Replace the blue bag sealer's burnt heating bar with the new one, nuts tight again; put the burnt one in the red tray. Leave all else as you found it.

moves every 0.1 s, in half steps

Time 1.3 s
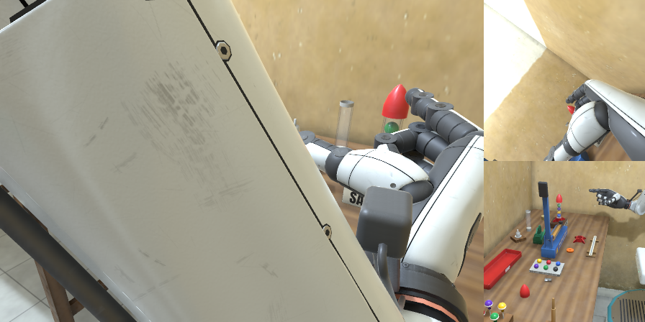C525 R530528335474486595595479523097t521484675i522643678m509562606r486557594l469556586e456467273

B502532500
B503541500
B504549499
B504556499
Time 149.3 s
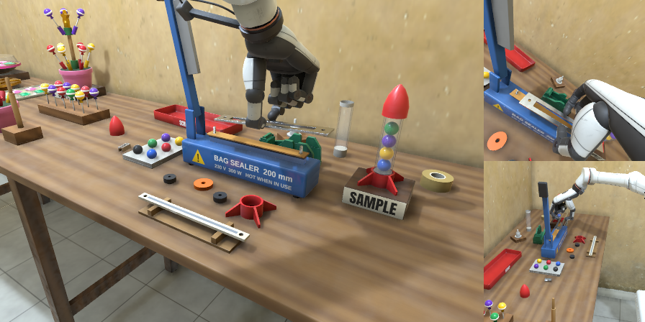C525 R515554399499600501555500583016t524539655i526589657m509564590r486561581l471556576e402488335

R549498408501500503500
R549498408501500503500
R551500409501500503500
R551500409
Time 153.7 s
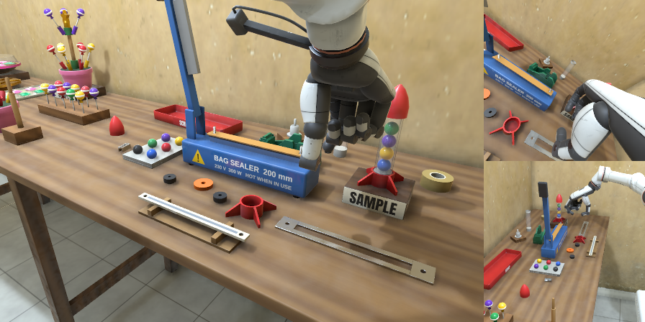C525 R530556371496600502555500584026t523533655i523600656m509561606r486557594l469555584e417495328

R448488589499500497500
R446496588499500497500
R445498590499500497500
R448498589499500497500
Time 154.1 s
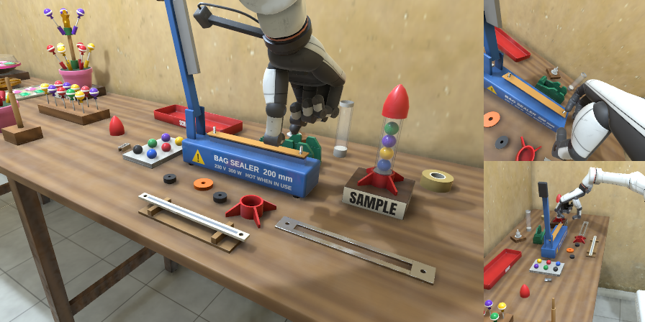C525 R519556390498600501555500583026t523533655i523600656m509561606r486557594l469555584e407490333

R447496590
R449498587501500498500
R452504579501500498500
R460510561499500497500
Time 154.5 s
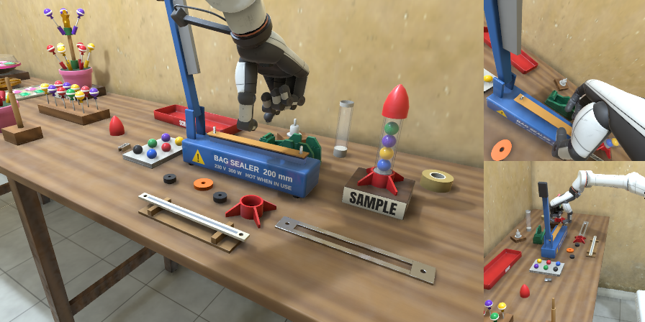C525 R509557408499600500555501583026t523533655i523600656m509561606r486557594l469555584e401488337

R475518537
R488524517
R497516503503500499500
R497506501
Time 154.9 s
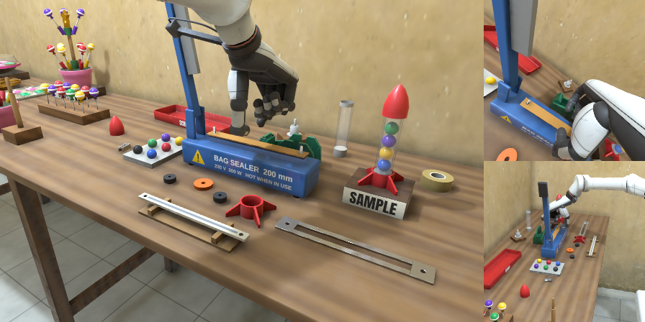C525 R507561412500600500555500583026t523533655i523600656m509561606r486557594l469555584e399487338

hold
hold
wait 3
R499512497t501505500i501495500
R498528499
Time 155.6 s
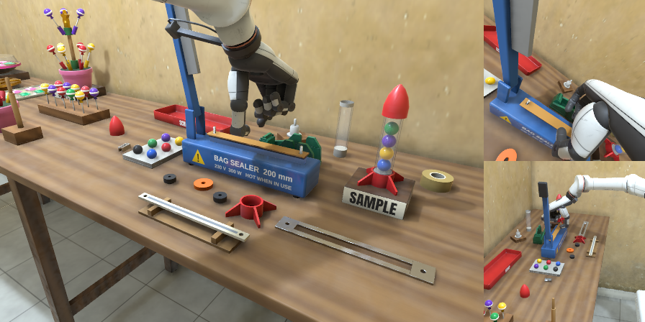C525 R507562412500600500555500583024t523534655i524599656m509561606r486557594l469555584e399487338

R498534499t500503499i500498499
R498530499t501511496i501491496m500500497r500500497l501501498
R498516499t500499500i500499500m500501500r500499500l501500500
R498506499t500505498i501492498m500500498r500500498l501500498
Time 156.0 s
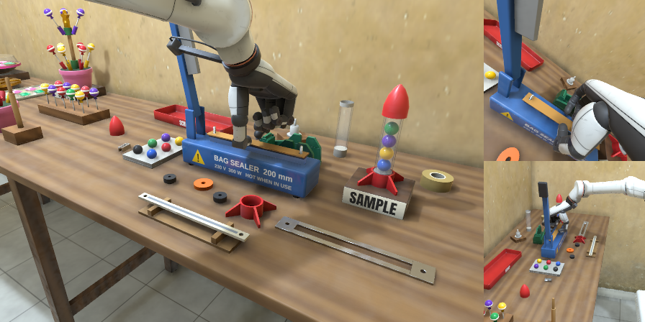C525 R507568412500600500555500583012t524543653i525591654m509561604r486557592l470556583e400488338

Rt499496502i499503502m500500502r500500502l500500501
Rt500498501l500500501
Rt500499502i500500502
Rt500505501i500496501
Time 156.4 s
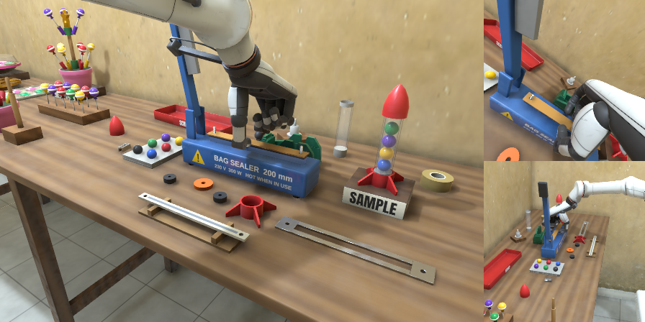C525 R507568412500600500555500583016t524540654i524593656m509561606r486557594l470556584e400488338

Rt500506500
Rt500505500i500495500
Ri501495500
Rt501497500i501494500
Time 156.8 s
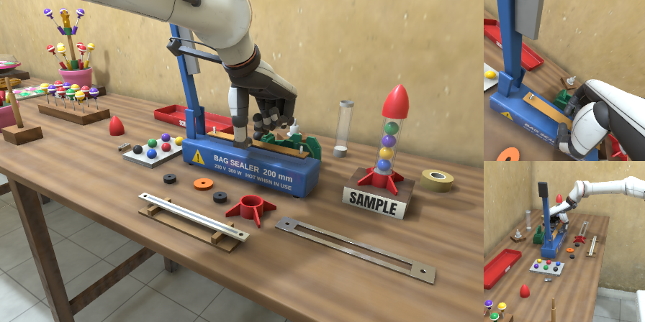C525 R507568412500600500555500583008t524545655i525587657m509561606r486557594l470556585e400488338

Ri501494500
Rt500500499i500499499
Rt500504499i500498498m500500498r500500498l500500499
Rt500505499i500498498m500500496r500500496l500501497
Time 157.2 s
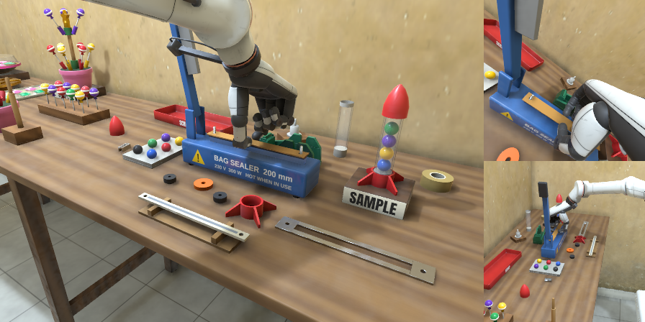C525 R507568412500600500555500583007t524544654i525584656m509561605r486557593l470556584e400488338

Rt500505499i500496499m500499495r500500496l501500496
Rm500500495r500500496l501501496
Rm500500496r500501496l500501497
Ri501496498m500501497
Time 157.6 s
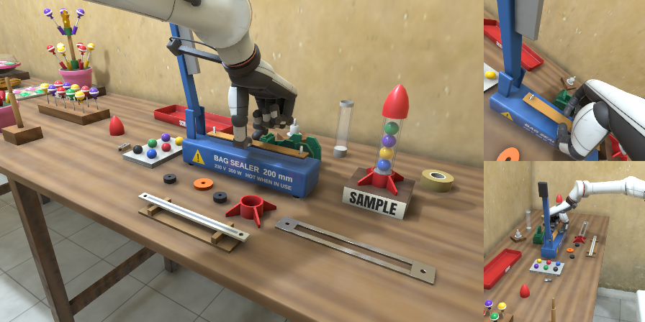C525 R507568412500600500555500583007t524544655i525584657m509561599r486558588l470557579e400488338

Rm500501498r499501498l500500498
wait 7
Rl502498499
hold
hold
Rl501499500
hold
hold
hold
hold
hold
R498498499
R498494499
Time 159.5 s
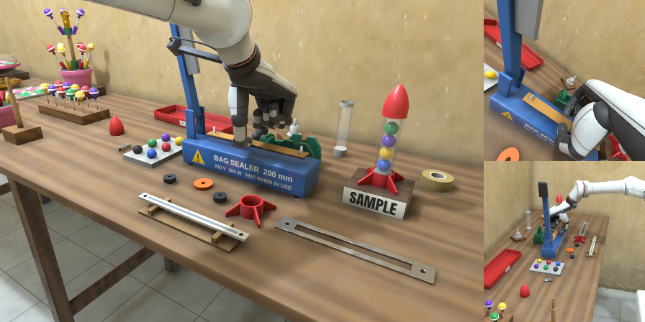C525 R507568412500600500555500583007t524544655i526584657m509562597r486558586l470554578e400488338

R500490500
R501486498
R499488497
R498488499
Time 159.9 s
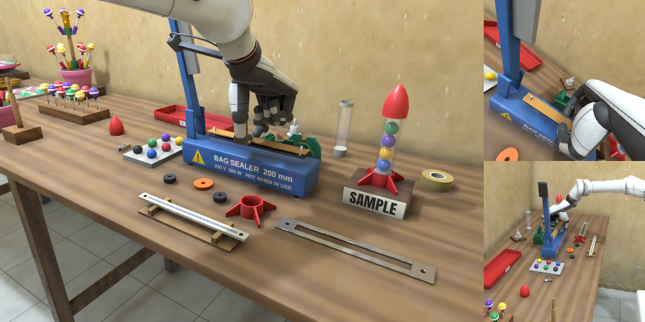C525 R507566412500600500555500583007t524544655i526584657m509562597r486558586l470554578e400488338

R498488499
R498488499
R498488499
R498486499
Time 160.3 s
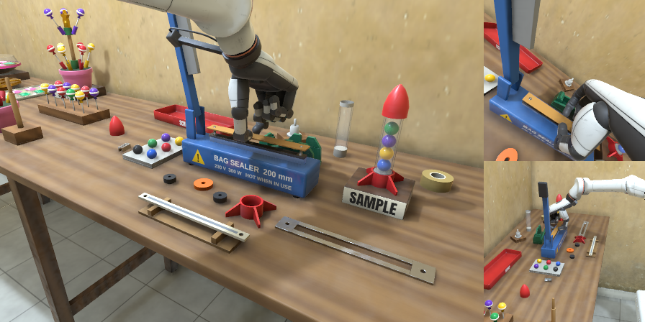C525 R507564412500600500555500583007t524544655i526584657m509562597r486558586l470554578e400487338

R498486499
R498488499
R498492499
hold
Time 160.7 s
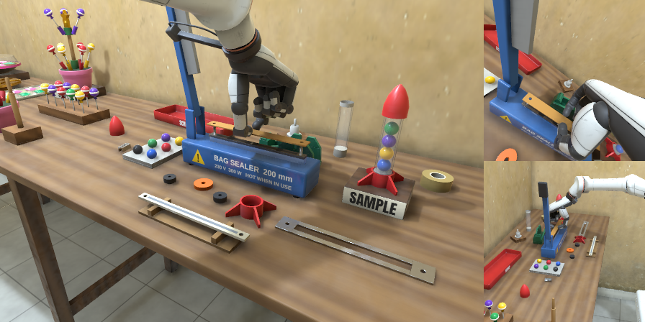C525 R507562412500600500555500583007t524544655i526584657m509562597r486558586l470554578e400487338

hold
hold
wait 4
R500480496
R504464486
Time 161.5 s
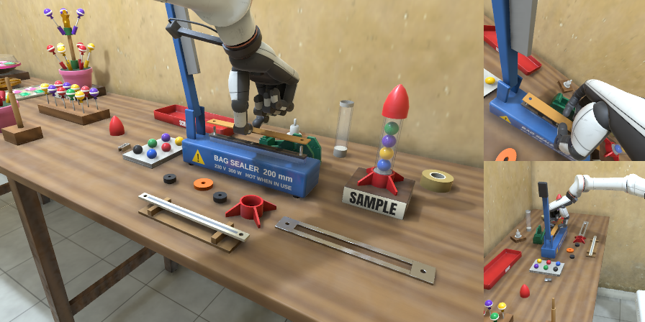C525 R507559412500600500555500583007t524544655i526584657m509562597r486558586l470554578e399487338

R512464457
R523480427
R533490405
R537496396
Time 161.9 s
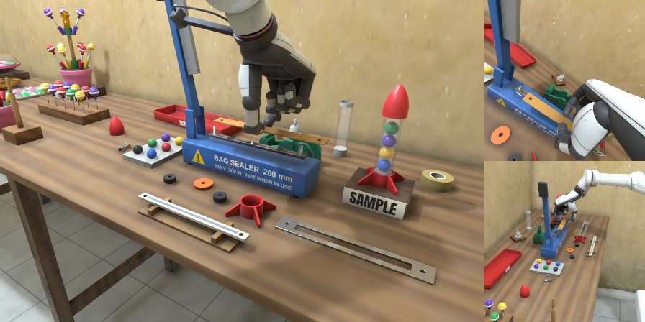C525 R513556395501600500555499583007t524544655i526584657m509562597r486558586l470554578e400487334

R536500393
R535500395
R536498393
R536498393499498502500
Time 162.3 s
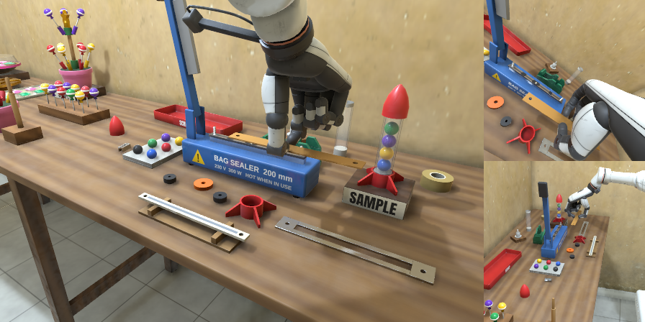C525 R521556373501600501555499583007t524544655i526584657m509562597r486558586l470554578e403488329

R536502393
R536504398
R532514407
R530524413498500499500
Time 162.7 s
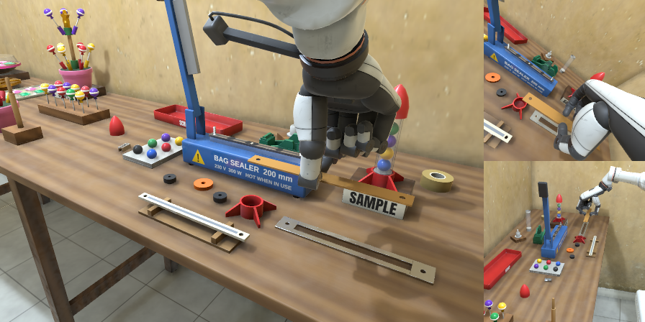C525 R529558351500600501554499584007t524544655i526584657m509562597r486558586l470554578e411491323

R523538427
R520548441
R515554456
R510554467
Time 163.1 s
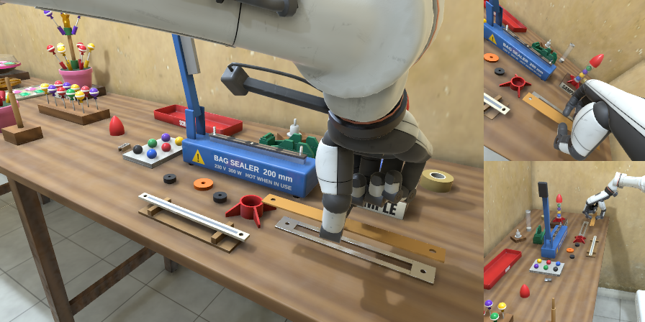C525 R533569339500600501554499584007t524544655i526584657m509562597r486558586l470554578e417495319

R505556478
R501554487
R501552494
R500548496
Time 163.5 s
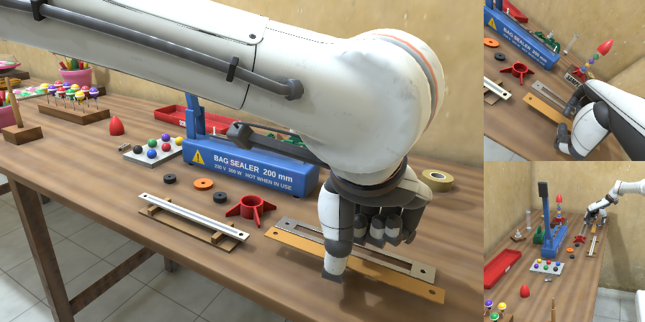C525 R534581336500600500554500584007t524544655i526584657m509562597r486558586l470554578e420497317

R499540497
R498534499
R497518501
R497504501
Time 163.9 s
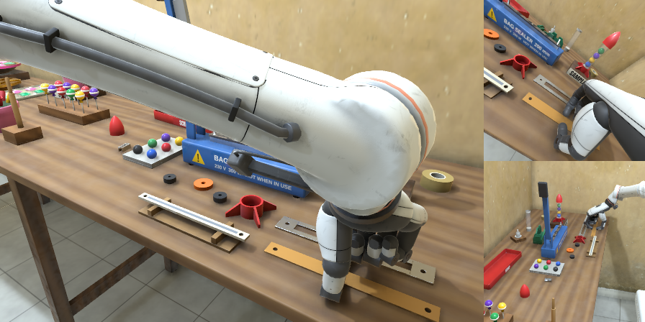C525 R534587336500600500554500584007t524544655i526584656m509562597r486558586l470554578e421498317

Rl500499500
hold
Rt500503499i500497499
Rt500501500i500499500l501501500
Rt500499500i500501500
Rt500498500i500502500
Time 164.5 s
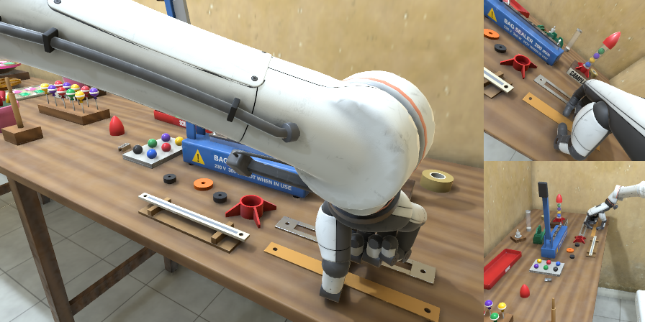C525 R534587336500600500554499584008t524544655i526583656m509562597r486558586l470554578e421498317

Rt500497500i500503500
Rt500497500i500504500
Rt500493500i499508500m500500501r500499501l500500501
Rt499491500i498512500m500500505r500500503l500500504
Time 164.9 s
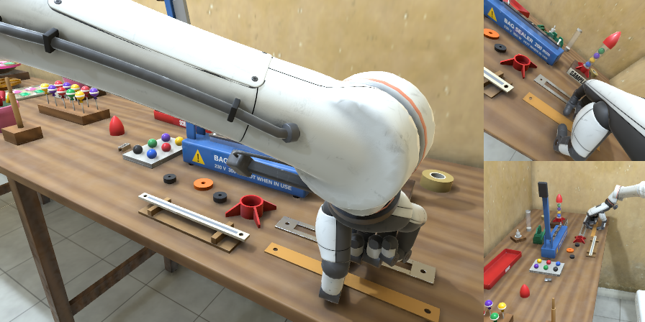C525 R534587336500600500554500584013t524541655i526588656m509562597r486558587l470554578e421498317

Rt499491500i497512500m500500506l500501504
Ri498509501m500500506r500500503l501501504
Rr500500503l501500502
Rt500505499i500499500r500499504l501501503
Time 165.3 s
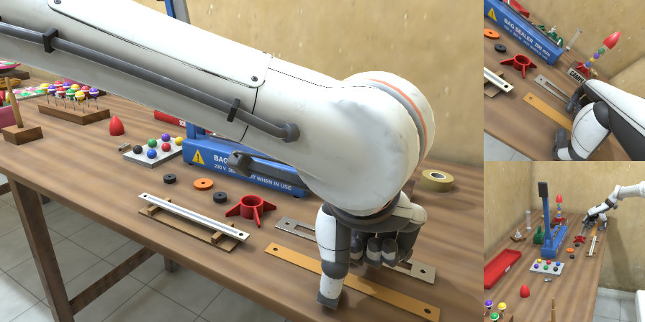C525 R534587336500600500554499584027t523532655i524599656m509562604r486558591l470555583e421498317

R497498501t502515497i502489497m500500498r500499500l500501499
R497488501t503525492i504479492m500500495r500500496l501501497
R500476500t503527490i504476489r500500496
R500462500t499492503i498507504m499500503r500500503l500500502
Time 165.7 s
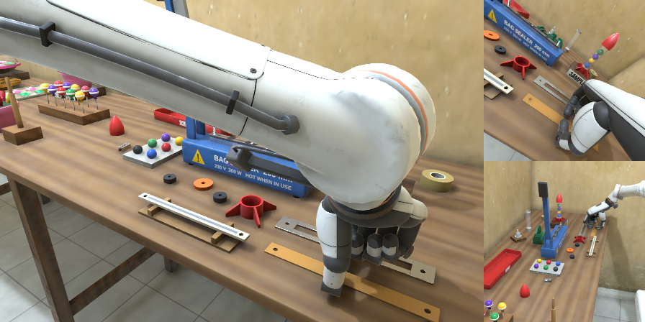C525 R534585336500600500554500584000t526555648i527579648m509562600r486558589l470556581e420497317

R497458501i497516508m500499505r500500503l500500503
R497464501r500500503
R497474501m500500502r500500502l501500502
R500484500
